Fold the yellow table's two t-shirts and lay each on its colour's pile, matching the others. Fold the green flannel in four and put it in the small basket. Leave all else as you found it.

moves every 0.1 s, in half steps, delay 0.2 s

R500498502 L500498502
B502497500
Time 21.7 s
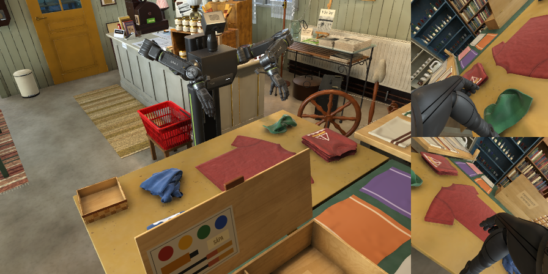C531 R486676612500600500552500414080t513490603i518589604m503590605r489590602l476588586e412608668 L579677644500600500448500586081t513510603i518411604m503410605r489410602l476412586e604623731

B507489500
B513478500
B519468500
B525460500
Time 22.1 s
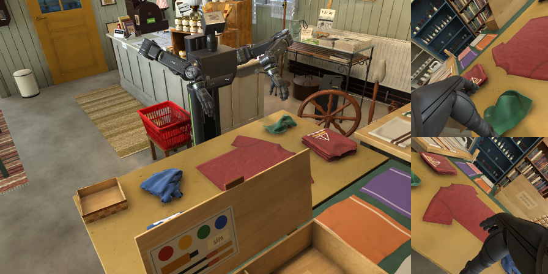C531 R485675610500600500552500414080t513490603i518589604m503590605r489590602l476588586e411608666 L578676641500600500448500586081t513510603i518411604m503410605r489410602l476412586e603623728

B529453500
B532448500
B533446500
B532447500
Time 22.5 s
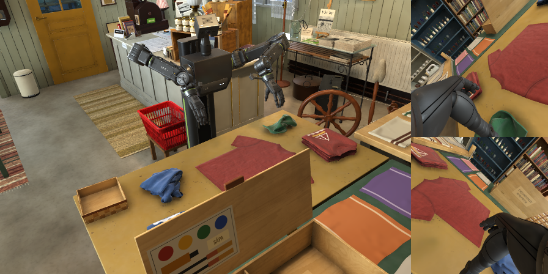C531 R474676589500600500552500414080t513490603i518589604m503590605r489590602l476588586e402608648 L568677621500600500448500586081t513510603i518411604m503410605r489410602l476412586e594623711

B531450499
B528455499
B524461500
B518469500
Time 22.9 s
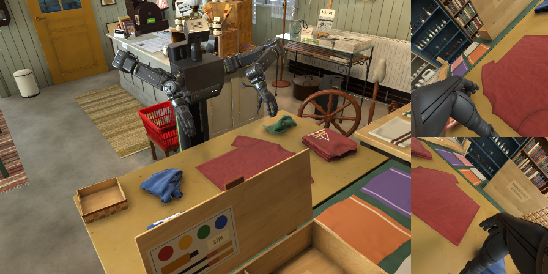C531 R461676565500600500551500414080t513490603i518589604m503590605r489590602l476588586e389608624 L554677597500600500449500586081t513510603i518411604m503410605r489410602l476412586e581623686

B512479500
R502496508 L502498508 B506490500
hold
hold
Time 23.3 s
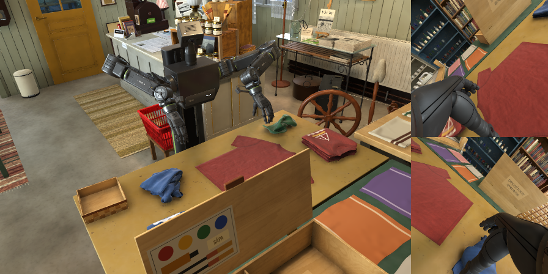C531 R455676552500600500552500414080t513490603i518589604m503590605r489590602l476588586e381608610 L548677584500600501448500586081t513510603i518411604m503410605r489410602l476412586e573623672

hold
hold
hold
hold
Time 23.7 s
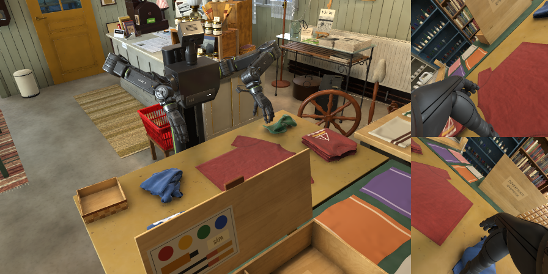C531 R455676553500600500552500414080t513490603i518589604m503590605r489590602l476588586e381608609 L548677585500600500448500586081t513510603i518411604m503410605r489410602l476412586e573623672

hold
hold
R498498502
R490498498500504498500
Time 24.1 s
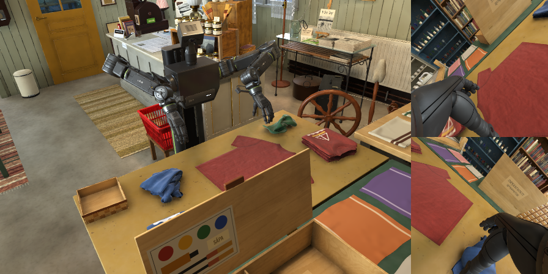C531 R455676553500600500552500414080t513490603i518589604m503590605r489590602l476588586e381608609 L548677585500600500449500586081t513510603i518411604m503410605r489410602l476412586e573623671

R476496493500508498500
R460492489498512496500
R444492486498516494500
R433494484498522490500
